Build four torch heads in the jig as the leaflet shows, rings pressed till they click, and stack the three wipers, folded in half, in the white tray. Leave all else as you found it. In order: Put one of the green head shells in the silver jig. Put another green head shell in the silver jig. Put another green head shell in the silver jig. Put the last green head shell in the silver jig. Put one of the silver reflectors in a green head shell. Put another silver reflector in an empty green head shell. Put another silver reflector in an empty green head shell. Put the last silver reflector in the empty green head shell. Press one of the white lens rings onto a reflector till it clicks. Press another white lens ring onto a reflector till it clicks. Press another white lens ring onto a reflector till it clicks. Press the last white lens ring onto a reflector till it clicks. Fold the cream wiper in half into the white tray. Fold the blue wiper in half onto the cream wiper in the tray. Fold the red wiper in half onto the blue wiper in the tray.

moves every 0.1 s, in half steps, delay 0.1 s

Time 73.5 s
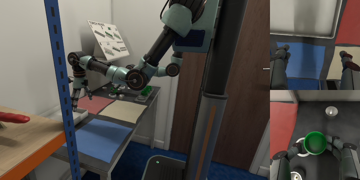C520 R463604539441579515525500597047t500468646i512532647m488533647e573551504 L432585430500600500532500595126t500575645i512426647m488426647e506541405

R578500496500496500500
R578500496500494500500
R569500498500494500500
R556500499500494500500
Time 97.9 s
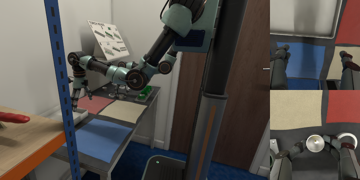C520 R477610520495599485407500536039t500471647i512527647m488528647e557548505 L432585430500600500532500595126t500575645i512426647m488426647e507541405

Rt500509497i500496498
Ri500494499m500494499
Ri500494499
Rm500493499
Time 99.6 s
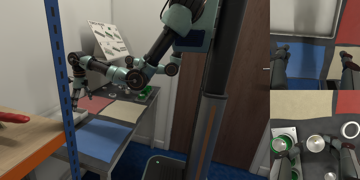C520 R492599524494599486407500536038t500472645i512528647m488528647e571551507 L432585430500600500532500595126t500575645i512426647m488426647e507541405

R579486521
R577492521
R577498523
R567502520
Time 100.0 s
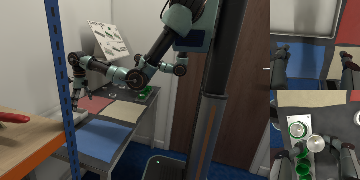C520 R509596529494599486407500536038t500472645i512528647m488528647e588551515 L432585430500600500532500595126t500575645i512426647m488426647e506541405

R556504515
R545504510
R530504504
R516504500
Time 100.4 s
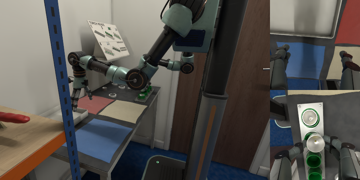C520 R522597533494599486407500536038t500472645i512528647m488528647e602547524 L432585430500600500532500595126t500575645i512426647m488426647e506541405

R508502500
hold
hold
hold
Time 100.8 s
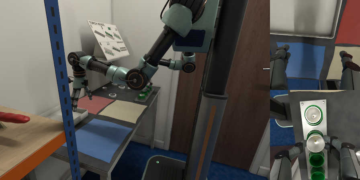C520 R524598533495599485407500536038t500472645i512528647m488528647e605546526 L432585430500600500532500595126t500575645i512426647m488426647e506541405

hold
R502500499
R504502499
R504504499
R502506499
R502508499
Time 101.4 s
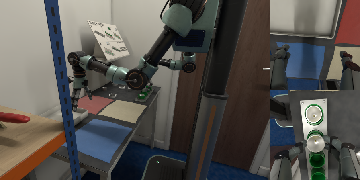C520 R524598533495599485407500536038t500472645i512528647m488528647e605546525 L432585430500600500532500595126t500575645i512426647m488426647e506541405

R502508499
R502506499
R501504498
R500502500
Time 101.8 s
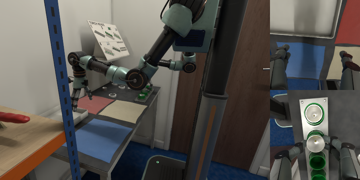C520 R524600533495599485407500536038t500472645i512528647m488528647e605546524 L432585430500600500532500595126t500575645i512426647m488426647e506541405

hold
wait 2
Rt500503499i500497499m500496499
Rt500501500i500499500m500499500
Rt500499500i500502500m500502500
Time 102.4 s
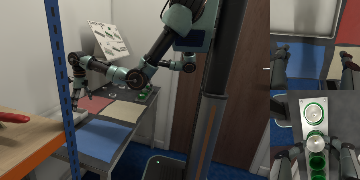C520 R524601533495599485407500536039t500472645i512528647m488528647e605546524 L432585430500600500532500595126t500575645i512426647m488426647e506541405

Rt500498500i500503500m500503500
Rt500496500i500504500m500504500
Rt500492500i500508500m500508500
Rt500491500i500508500m500508500
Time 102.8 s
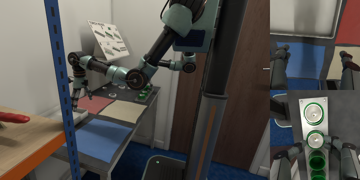C520 R524601533495599485407500536045t500469646i512531647m488531647e605546524 L432585430500600500532500595126t500575645i512426647m488426647e506541405

hold
hold
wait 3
R500496500
R498492501
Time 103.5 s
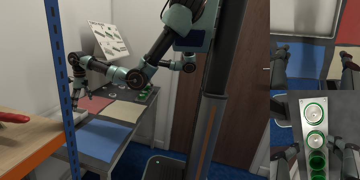C520 R524601533495599485407500536060t500461645i512538647m488538647e605546524 L432585430500600500532500595126t500575645i512426647m488426647e506541405

R492488508502500501500
R485486517504500499500
R474486526505500497500
R462486535507500498500
